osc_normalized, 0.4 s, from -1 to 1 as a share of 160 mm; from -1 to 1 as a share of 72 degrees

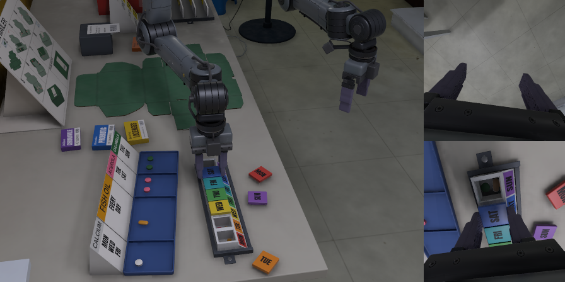R 312 -409 847, 0 0 -100, 68 73 0, 45. L 493 -17 929, 0 0 -100, 0 100 0, 94. Base. Camera 925 -1210 1669, -49 64 -59, 80 61 0

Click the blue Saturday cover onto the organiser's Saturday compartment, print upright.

[-0.019, 0.006, -0.045, 0.000, 0.000, 0.000, 0.22, 0.000, 0.000, 0.000, 0.000, 0.000, 0.000, -1.00, 0.000, 0.000, 0.000]
